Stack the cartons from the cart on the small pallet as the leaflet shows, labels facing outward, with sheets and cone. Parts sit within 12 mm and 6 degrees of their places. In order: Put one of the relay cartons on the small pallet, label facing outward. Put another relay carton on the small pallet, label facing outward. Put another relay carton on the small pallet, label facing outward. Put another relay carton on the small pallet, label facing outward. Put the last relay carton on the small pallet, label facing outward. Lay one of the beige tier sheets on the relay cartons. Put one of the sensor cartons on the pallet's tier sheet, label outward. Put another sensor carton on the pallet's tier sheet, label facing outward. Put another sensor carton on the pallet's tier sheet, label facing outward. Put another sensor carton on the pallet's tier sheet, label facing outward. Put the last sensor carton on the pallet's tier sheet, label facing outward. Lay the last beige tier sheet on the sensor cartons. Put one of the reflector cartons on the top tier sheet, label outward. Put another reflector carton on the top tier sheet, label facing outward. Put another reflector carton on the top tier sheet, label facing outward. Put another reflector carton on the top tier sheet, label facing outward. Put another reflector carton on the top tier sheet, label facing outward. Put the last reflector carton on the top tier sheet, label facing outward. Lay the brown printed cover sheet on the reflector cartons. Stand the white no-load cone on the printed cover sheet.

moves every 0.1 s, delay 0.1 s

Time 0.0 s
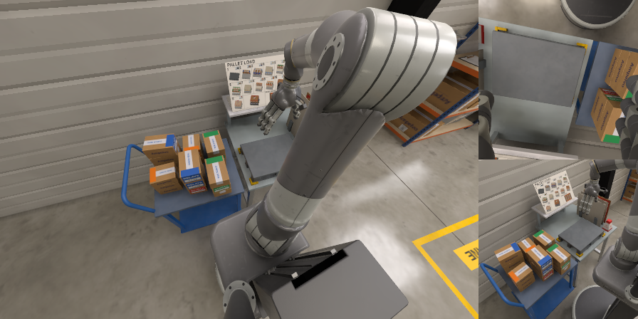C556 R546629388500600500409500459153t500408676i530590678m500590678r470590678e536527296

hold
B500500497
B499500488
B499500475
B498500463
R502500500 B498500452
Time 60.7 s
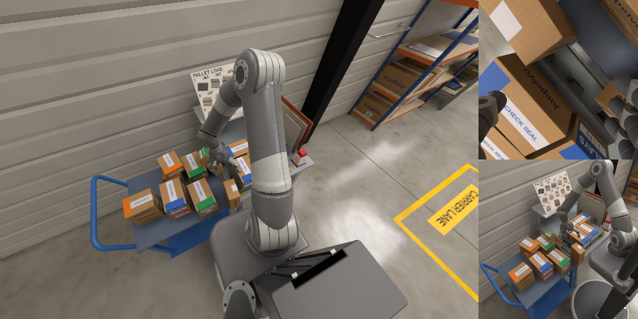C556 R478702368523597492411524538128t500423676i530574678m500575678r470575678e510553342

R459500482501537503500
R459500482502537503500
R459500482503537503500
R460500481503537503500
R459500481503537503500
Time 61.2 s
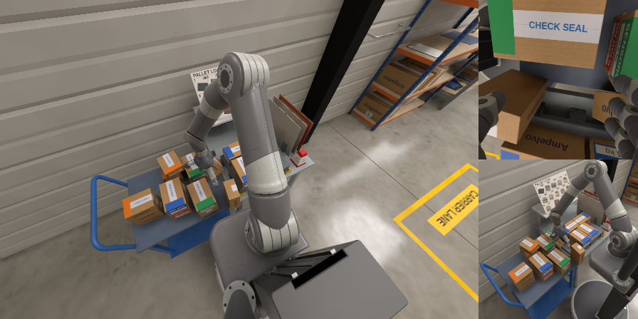C556 R454702358509598485457517589128t500423676i530574678m500575678r470575678e500554341

R459500481503537502500e479497489
R459500480503537501500e475497486
R459501480504538500500e470497481
R459501480504538500500e467497477
R459500480504537500500
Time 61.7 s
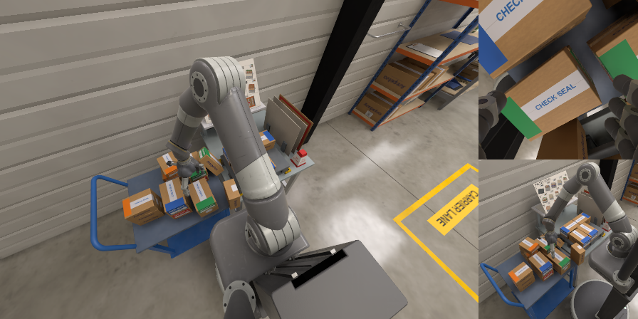C556 R431703347499599489527511596128t500423676i530574678m500575678r470575678e486553333

R459500481503537499500
R458500481503536498500
R462501482503533498500
R468501484503528499500
R476500489502521499500
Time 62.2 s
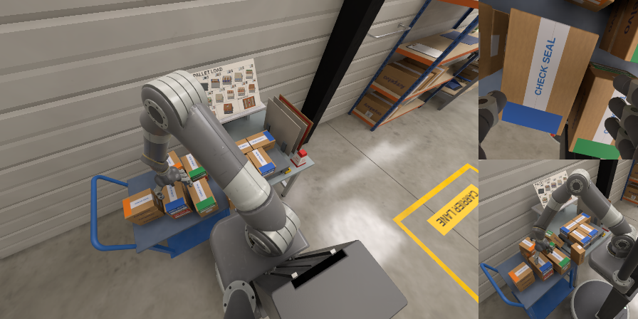C556 R410703337497600496581504558128t500423676i530574678m500575678r470575678e467554318

R484499493501514499500
R492500497501507500500
hold
R501500500500500500500
hold
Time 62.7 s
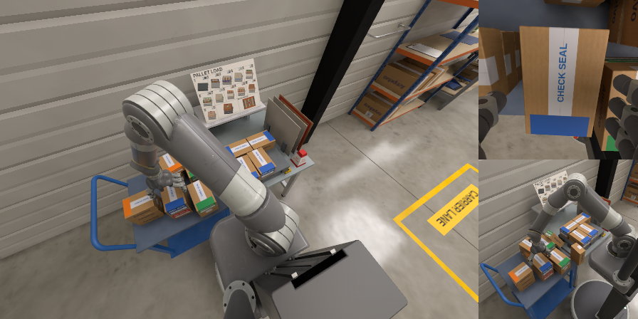C556 R403703335498600499591503542128t500423676i530574678m500575678r470575678e460555311

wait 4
R500501500
hold
hold
hold
R500503500500500499500
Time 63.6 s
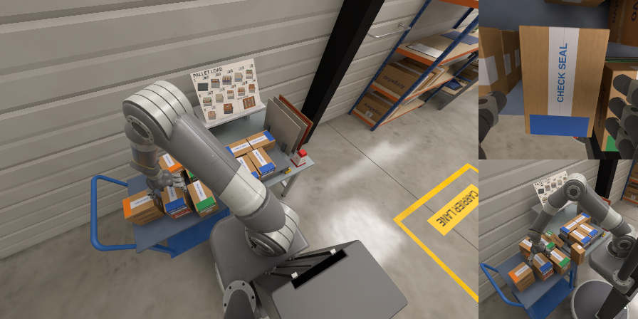C556 R404703335498600499591503542128t500423676i530574678m500575678r470575678e460555311

R500509501501499498500
R500518501
R500524500
R501526501
R500524501e490516507
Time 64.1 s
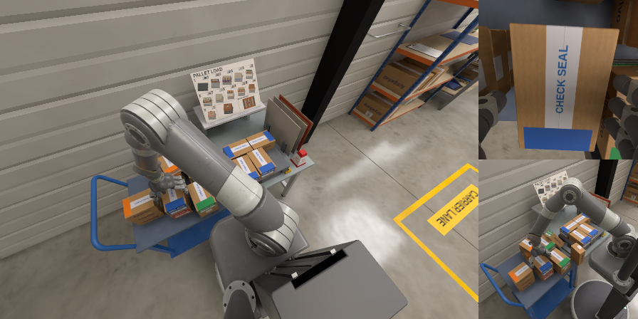C556 R404712335500600499590501543128t500423676i530574678m500575678r470575678e455560312

R500518500e493512505
R500511500t500504500i500497500m500497500r500495500e496507503
R500505500t500512500i500489500m500489500r500488500e498503501
Ri500489500r500487500e500501500
Rt500509500i500489500m500489500r500495501
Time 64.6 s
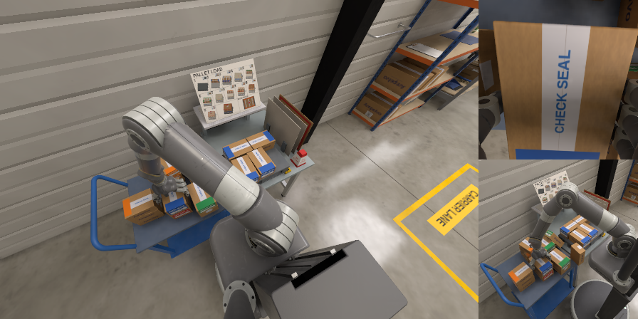C556 R404719335500600499590501543116t500430676i530569678m500569678r470569678e452566314

Rt500497500i500501500m500501500r500499501
Rt500504502i500496501m500497501r500494501
Rt500514502i500492501m500492501r500489501
Rt500521501i500487501m500487501r500485501
Ri500487501
Rt500522499i500484500m500485500r500483500
R499498500
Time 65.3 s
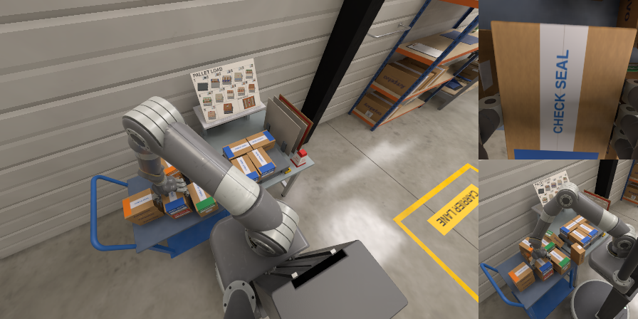C556 R404719335500600499590501543111t500433677i530567678m500567678r470567678e452566314

R499496499t500521500
R499494499i500486500
R499490500
R500487501
R500486500
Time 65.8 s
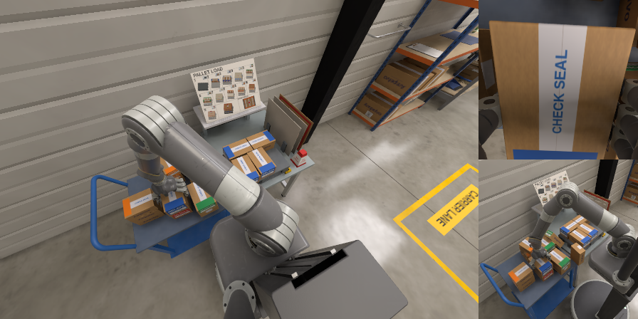C556 R404717335500600499590501543111t500432676i530565678m500565678r470565678e452565313

R500483500
R500485500
R501490500
hold
hold
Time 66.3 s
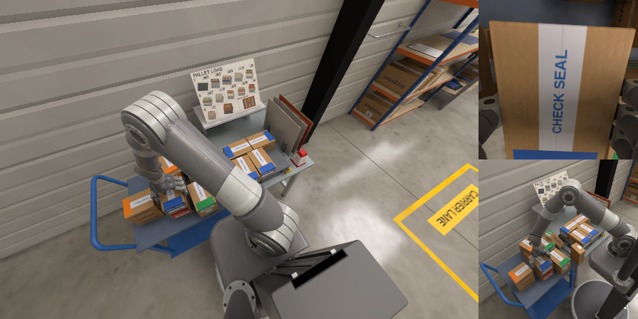C556 R404712335500600499590501543111t500432676i530565678m500565678r470565678e455562312

hold
R500491500
R501485500
R501474500
R504464501
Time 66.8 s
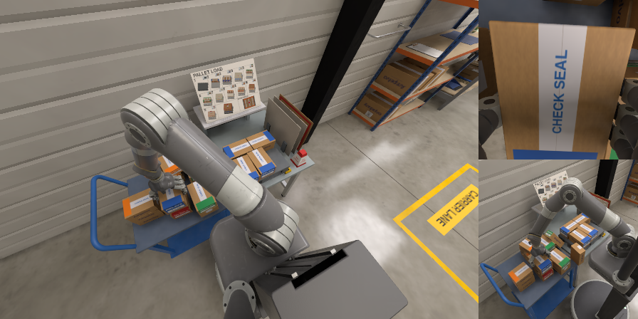C556 R404709335500600499590501543111t500432676i530565678m500565678r470565678e456560312

R511453506e526472494
R523448510e535467495
R537446516e543465494
R548449520e547467492
R556458524e547472493
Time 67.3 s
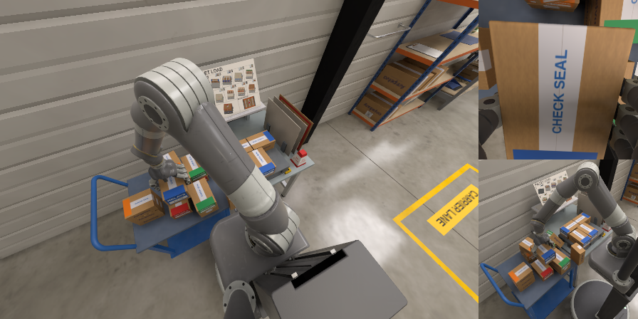C556 R416685340499600500590501543111t500432676i530565678m500565678r470565678e472544308

R560468527500500499500e544478494
R562481528
R563490527
R563495527
R562496528m500488501r500486501
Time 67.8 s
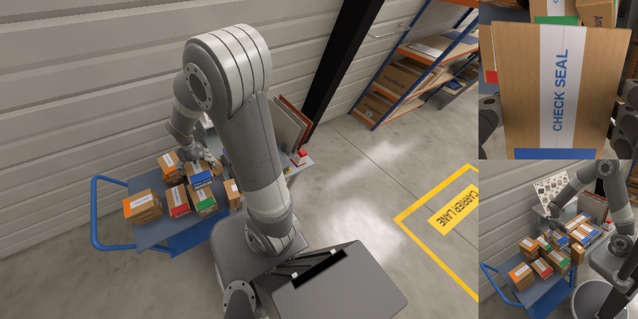C556 R449674355499600500590501544111t500431676i530565678m500565678r470565678e494533305

R562497527
R562497527500499499500
R561497527
R561497527
R561497526
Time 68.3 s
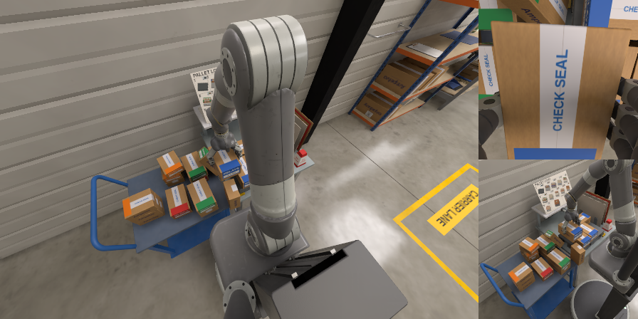C556 R482674370499600499589501545111t500431676i530565678m500565678r470565678e506531308

R562496527
R562496527
R561496527
R561497527e522508518
R561497527
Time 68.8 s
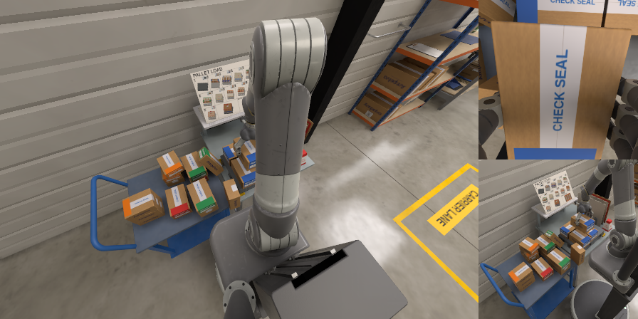C556 R516674384500600499589501545111t500431676i530565678m500565678r470565678e516533315

R562498527501500500500
R561499526
R560506526
R559516526
R553528523
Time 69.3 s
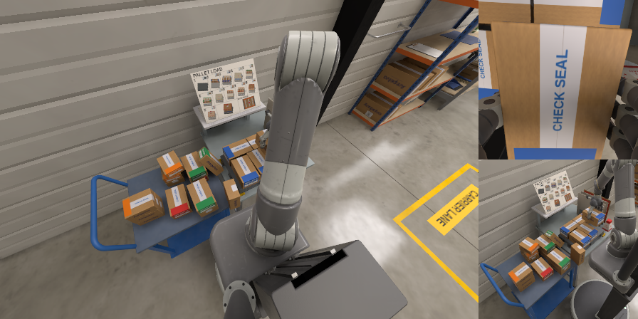C556 R550677399499600499589501545111t500431676i530565678m500565678r470565678e529540327

R544537519
R530545513501500499500
R519548509
R507546505e514530522
R500540503
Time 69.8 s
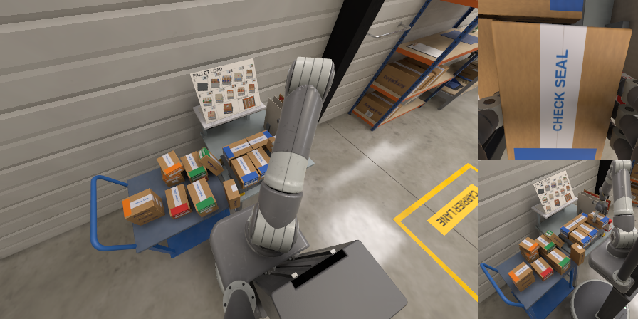C556 R569701407499600499589501545111t500431676i530565678m500565678r470565678e541558344

R496532502
R496524503
R496515503
R497507502
R498501501
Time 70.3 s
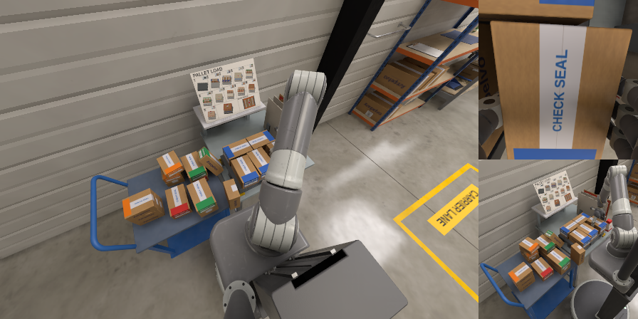C556 R568717409500600500589500545111t500431676i530565678m500565678r470565678e545570352

hold
R499501500
hold
R499504500t500517501i500491501m500491500r500490500
Rt500506500i500497500m500497500r500497500
Rt500499500i500501500m500501500r500501500
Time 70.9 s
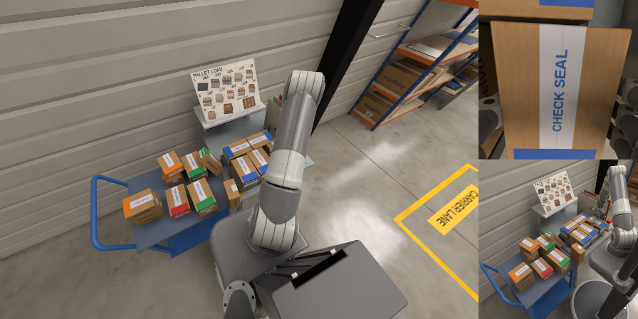C556 R568717410501600501589499545111t500431676i530565678m500565678r470564678e544570353

Rt500498500i500502500m500503500r500502500
Rt500498500i500504500m500504500r500504500
Rt500497500i500505500m500505500r500505500
Rt500496500i500506500m500505500r500505500
Rr500504500
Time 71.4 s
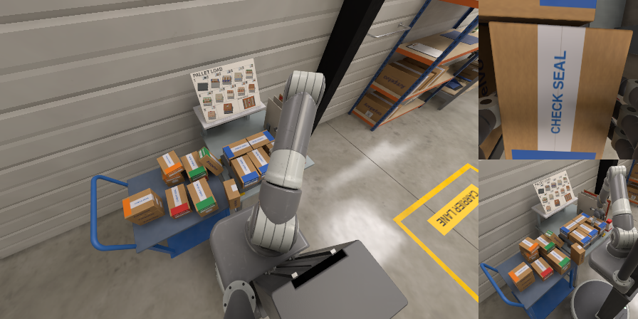C556 R567718410500600500589500545119t500427676i530569678m500569678r470568678e544570353

Rt500499500
hold
Rt500501500
R500498500499500502500
R500496500498500504500
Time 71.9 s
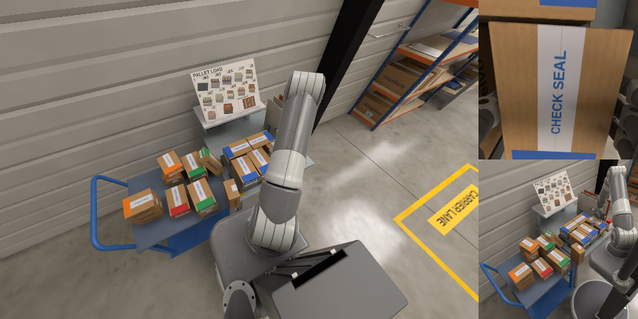C556 R567718410500600500589501545124t500425676i530572678m500572678r470572678e545571353

R501493500496500507500
R501491499494500510500
R502489500494500512500
R501489500494500513500
R499491499495500510500
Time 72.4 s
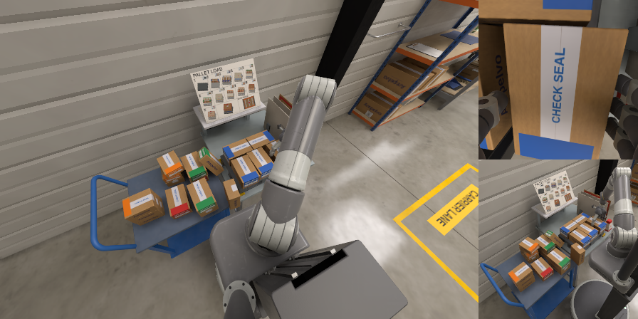C556 R567713409483598491588519544124t500425676i530572678m500572678r470572678e553573352

R497494499497500507500
R493497496498500504500
R488499494
R485500493
R486500493i500497501
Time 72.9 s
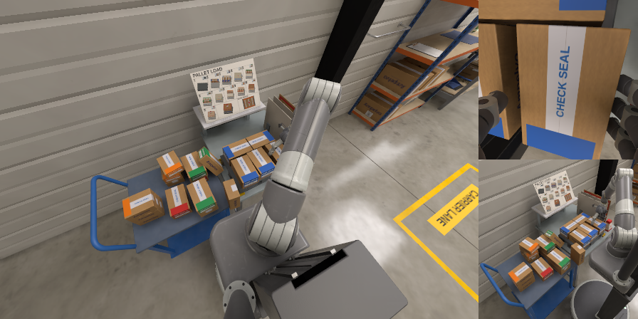C556 R564711407474596487585529543126t500425676i530574678m500574678r470574678e556575351

R489500494r500498500
R492500496m500497500
R495500497r500497500
Ri500497500
R500500500i500497501r500498501
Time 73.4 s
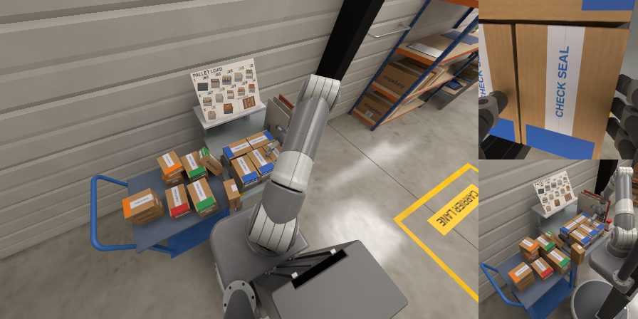C556 R560711405474596487585529543125t500425676i530574678m500573678r470573678e555573351

R501500501i500497501m500497501r500498501
Ri500497501
Ri500497500
hold
Ri500498500
R500499500m500499500
R500494500i500499500
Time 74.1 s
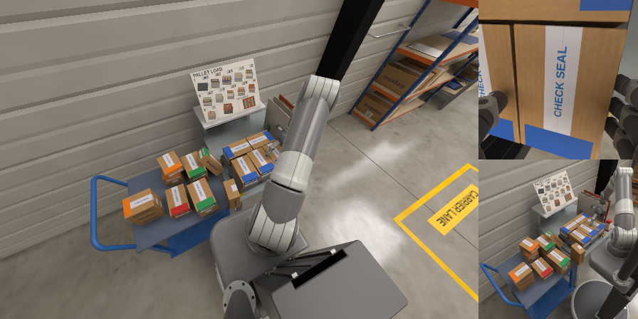C556 R561711406474596487586529543124t500425676i530572678m500572678r470572678e555573351

R499488500
R499477500r500501500
R499466503500499499500m500500501
R497456512501499498500i500499500m500500501
R496449523502500496500i500501500m500501500
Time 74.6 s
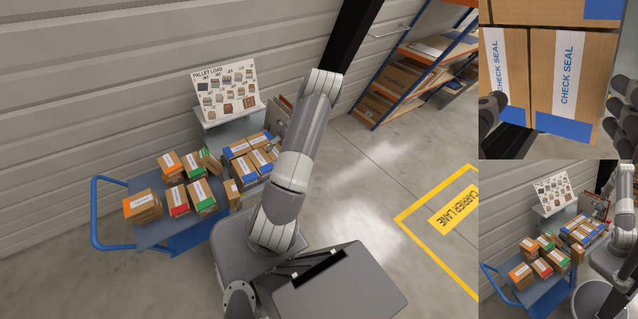C556 R560699407475596487586528544124t500425676i530571678m500572679r470572678e553567348

R496447538503500492500
R497448550505500490500t500505500i500496500m500498499r500497500
R501456559506500488500t500513500i500488500m500490500r500489500e481505510
R509466562507500486500i500488500m500489500
R518478562507500486500t500509500i500488500m500489500r500489500
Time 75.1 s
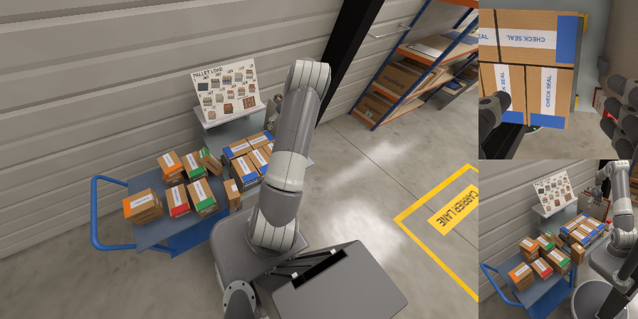C556 R561672432492600496589509545111t500432676i530564678m500566678r470566678e542561348

R523489559507500486500t500505500i500488500m500489500r500489500
R526498551507500488500t500504500i500488500m500489500r500489500
R526503540506500490500t500506500i500488500m500489500r500489500
R521504527505500493500t500508500i500488500m500488500r500488500
R513504516503499495500t500510500i500488500m500488500r500488500
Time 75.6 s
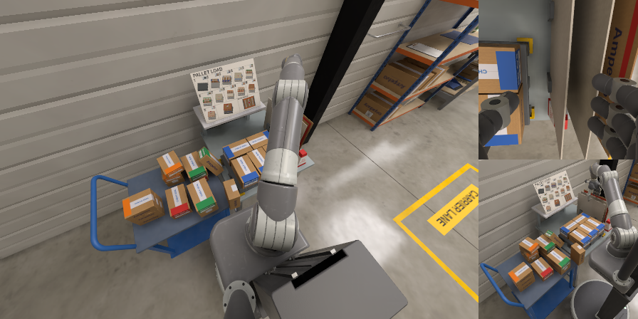C556 R573668459513599506588485545087t500440676i530547678m500550678r470550678e538580360

R507503507t500510500i500488500m500488500r500488500
R502502503501500499500t500511500i500488500m500488500r500488500
R501500501t500512500i500488500m500487500r500487500
Rt500512500i500488500m500487500r500487500
Rt500512500i500488500m500487500r500487500
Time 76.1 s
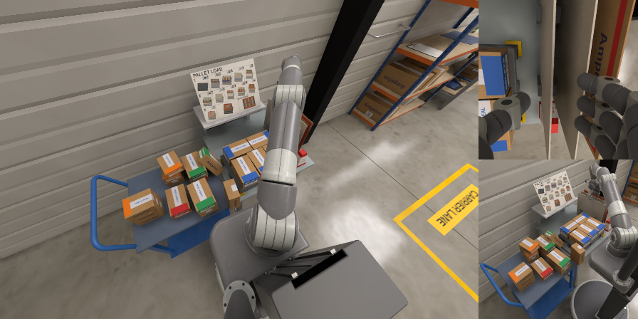C556 R576669462516598508588482545053t500455676i530529678m500531678r470531678e539585362

Rt500512500i500495500m500493500r500493500
Rt500512500i500495500m500494500r500494500
Rt500513500m500496500r500496500
Rt500512500
Rt500505499i500496499m500495499r500495499
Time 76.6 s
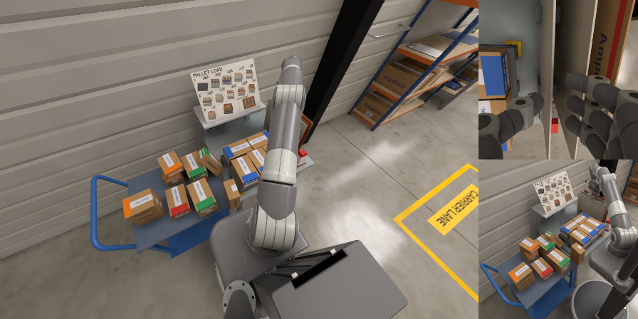C556 R576669462516598508588482545025t500472676i530519678m500520679r470520679e539585362

Rt500503500i500499500m500499500r500499500
Rt500504499i500498499m500498499r500498499
Rt500509497i500496498m500496498r500496498
Rt500502500i500501500m500501500r500501500
hold
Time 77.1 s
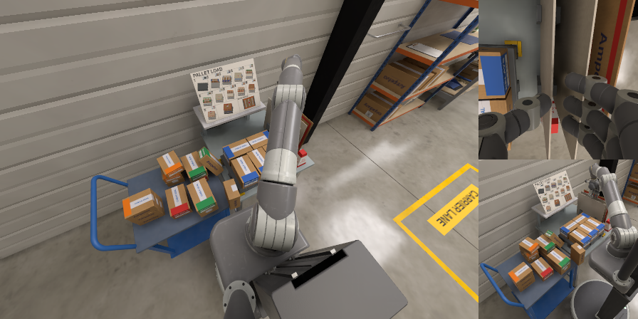C556 R576669462516598508588482545012t500481674i530516677m500516677r470516677e539585362

hold
hold
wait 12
R498501502501500500500
R496503505502500501500
R494507508503499501500
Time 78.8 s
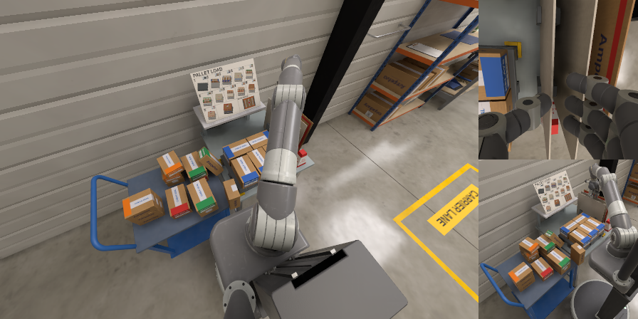C556 R575669462516598509588481545016t500480676i530518678m500518678r470518678e539585362

R494512509503499501500
R496515507502500501500
R498516503501500501500
R499515501
R500511500
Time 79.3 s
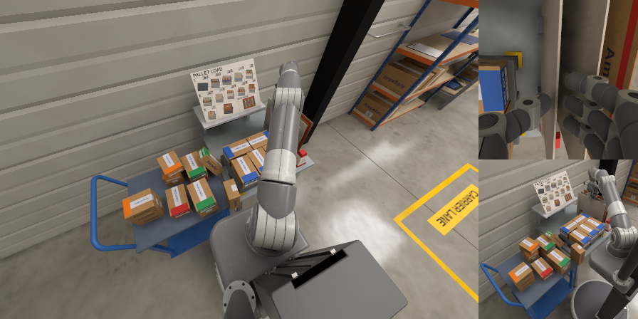C556 R573676466514598512588482545016t500480676i530518678m500518678r470518678e539588363

R500507500
R500505500t500503500i500497500m500496500r500496500
Rt500504500i500496500m500495500r500495500
Rt500504500i500496500m500495500r500495500
Rt500504500i500496500m500495500r500495500
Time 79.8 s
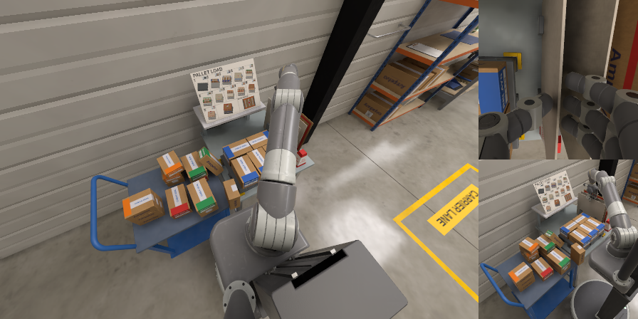C556 R573679466514598513588482545010t500482676i530515678m500515678r470515678e539590364

Rt500504500i500496500m500495500r500495500
Rt500504500i500496500m500495500r500495500
Rt500504500i500495500m500495500r500495500
Rt500499500i500495500m500499500
Rt500504499i500499500m500498499r500498499
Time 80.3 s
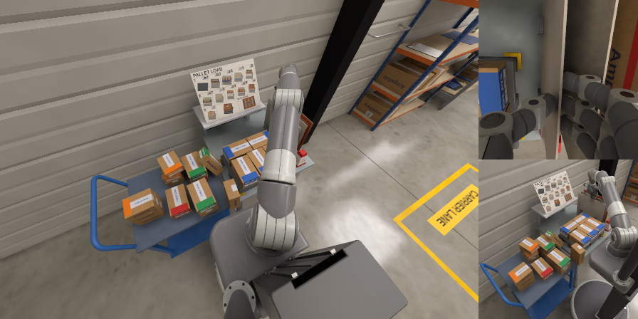C556 R573679466514598513588482545000t500486676i530510678m500509679r470509679e539590364

Rt500512495i500496498m500494497r500494497
Rt500520490i500493496m500490495r500491495
Rt500521489i500491495m500489495r500489495
Ri500490495m500488495r500489495
Rt500520490i500490496
R500499500
R500495499
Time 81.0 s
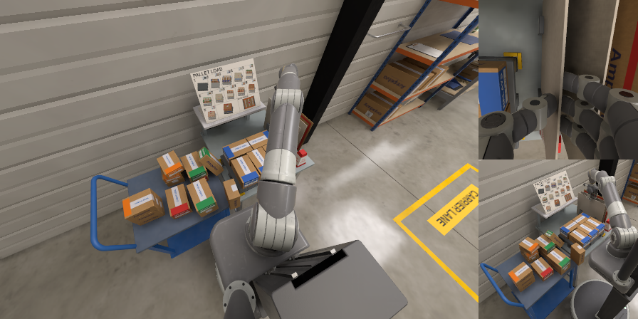C556 R573679466514598513588482545000t500488675i530509677m500508678r470508678e539590364

R501490499
R501481498
R502473497
R502463496
R502458495
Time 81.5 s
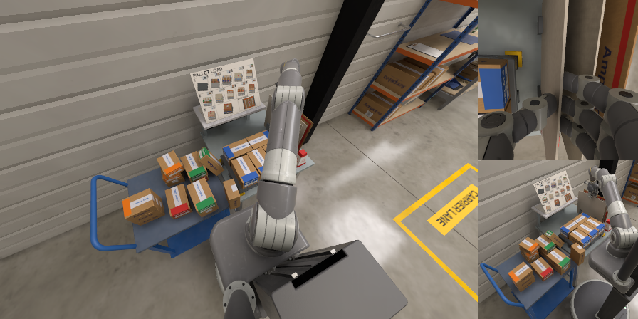C556 R573672465514598513587481545000t500488675i530509677m500508678r470508678e539586362

R502458495500500500500
R503462494
R503471495
R502479497
R501488498
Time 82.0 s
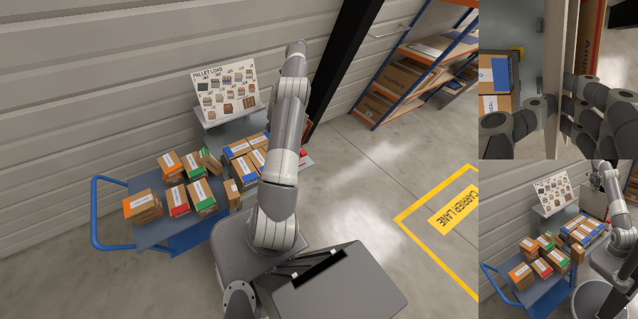C556 R575651462514598513587481545000t500488675i530509677m500508678r470508678e538577358

hold
R500499499
hold
hold
hold
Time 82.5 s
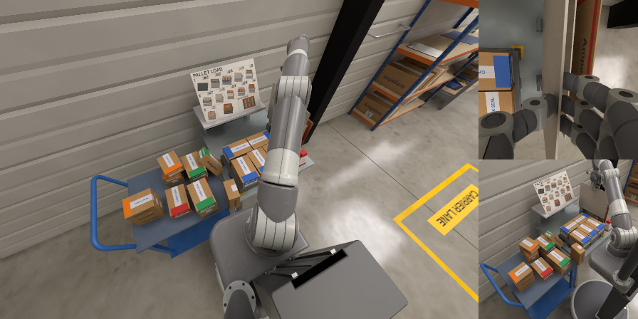C556 R575648462514598513587481545000t500488675i530509677m500508678r470508678e539576358

hold
R500496496499501500500
R501491491499502501500
R502483483498503503500
R502476474496505505500
R502472464495507507500
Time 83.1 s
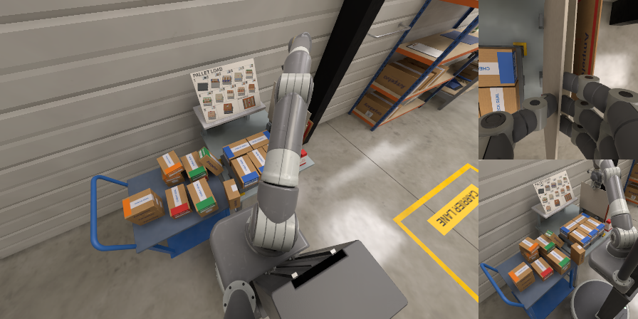C556 R575644458513599511589484543000t500488675i530509677m500508678r470508678e539572355

R500471456495509510500
R496475450495510514500
R492482446495510518500
R487492445495509521500e515469464
R482500446497509523500
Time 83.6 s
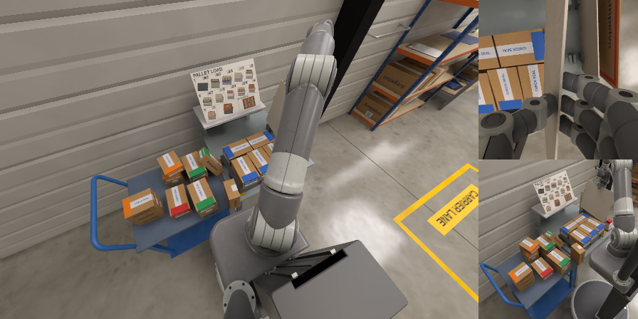C556 R574631434492600503596507528000t500488675i530509677m500508678r470508678e542554341

R479507450499510524500
R477511455500510525500
R477514461501510524500
R478517466503510523500
R480519469504511521500
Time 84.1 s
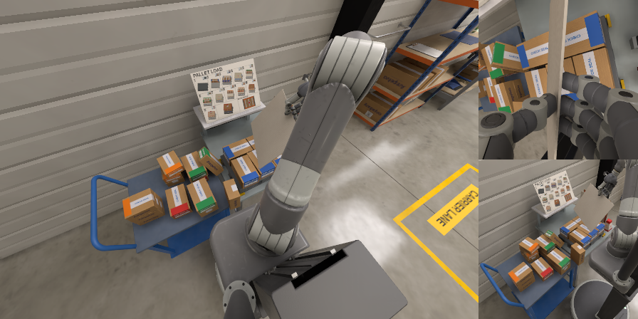C556 R563634410456589507589543512000t500488675i530509677m500508678r470508678e548541322

R482519472504511520500
R484520476504511519500
R487522478504512518500
R489524479504513517500
R490525480505513515500
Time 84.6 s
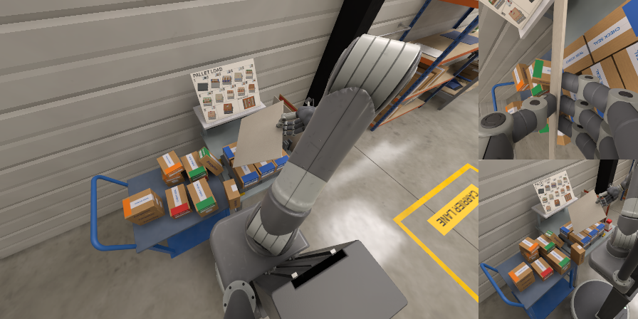C556 R551646394428564527566575499000t500488675i530509677m500508678r470508678e553539315

R492526481504513514500
R493527481503513514500
R494529481503513513500
R495530481503513512500
R496531482503514511500
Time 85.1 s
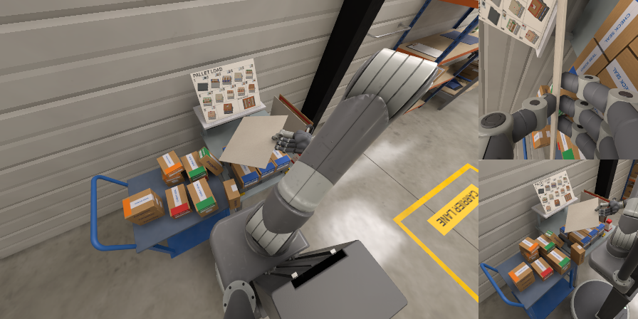C556 R547660384424541550543590492000t500488675i530509677m500508678r470507677e565545316

R498533482503514510500
R499534481502514510500
R499535481502514510500
R499535481503514509500
R500536480503515508500e545552489
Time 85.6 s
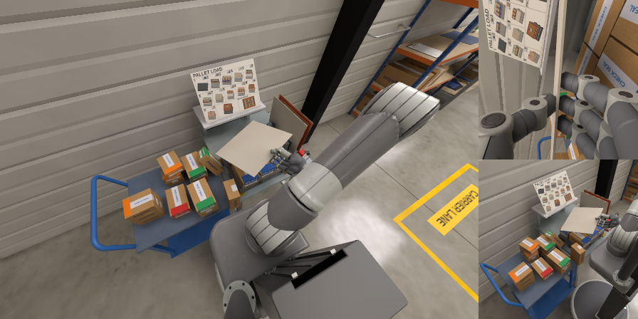C556 R546678375434524571522597488000t500488675i530509677m500508678r470507677e586563318

R502534481502515507500e541554484
R503532482502514505500e536554480
R503527486502512504500e528548481
R502521489502510503500
R502514492501507502500
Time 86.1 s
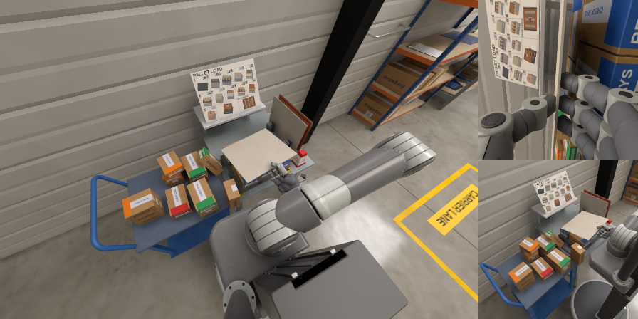C556 R547695366453512587507599490000t500487675i530509677m500508678r470507677e607592309

R502508495501504501500
hold
hold
hold
hold
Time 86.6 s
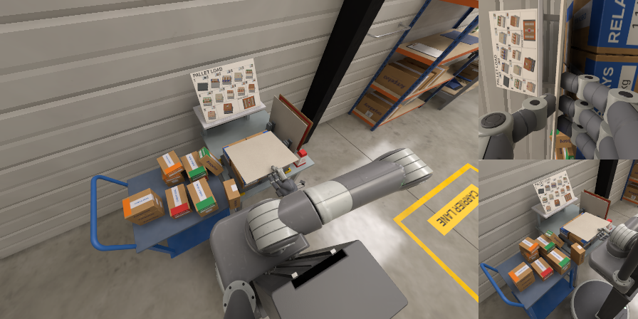C556 R548699363459510591504599491000t500487675i530509677m500508678r470507677e611600305

R500502500
R500504500
R501508500500501500500
R501511500500502500500
R501515500
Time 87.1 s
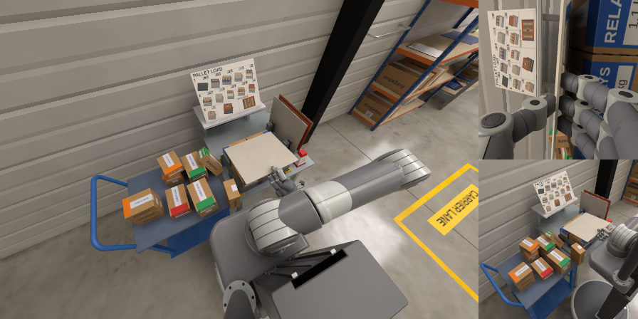C556 R548701363459510591505599491000t500487675i530509677m500508678r470507677e611602305

R501516500500501500500
R500515500
R500513500
R500511499
R500508500
